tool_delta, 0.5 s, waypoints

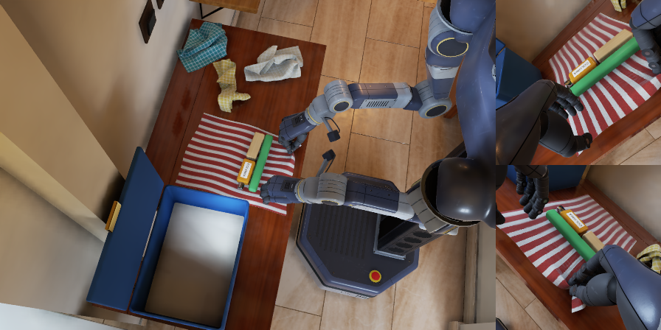R 156 1215 544, 3 99 -17, -99 1 -12, 0, tips 14 42 125, 22 52 126, 2 48 125, -12 47 121, -27 49 110. L 118 1195 391, -1 100 1, 94 1 -34, 38, tips 15 -21 124, 21 -73 126, 4 -73 125, -13 -74 122, -27 -76 110. Base. Camera 1233, 2 93 37, 100 -2 0

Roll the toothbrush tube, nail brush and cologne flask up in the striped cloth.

R501500500t505533483i497479490m502491495r500500500l500500500 L502500510501499498499t500500500i500500500m500500500r500500500l500500500 B500500500
